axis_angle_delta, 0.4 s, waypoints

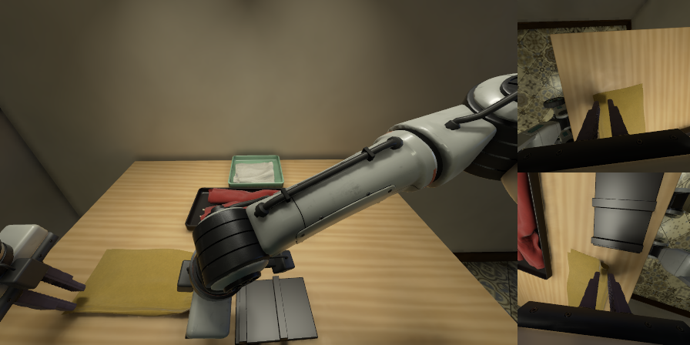R 335 106 45, 23 31 -92, -97 -2 -24, 20. L 338 361 41, 22 1 -98, 97 2 22, 20. Base. Head 0 34. Camera 158 0 453, 82 0 -57, 0 -100 0

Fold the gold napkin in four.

right position: -0.2 0.0 2.1
left position: -0.1 0.0 2.0; rotation: 0.09 0.99 0.11 0.2
base: 0.0 0.0 0.0
head: 0.1 0.1
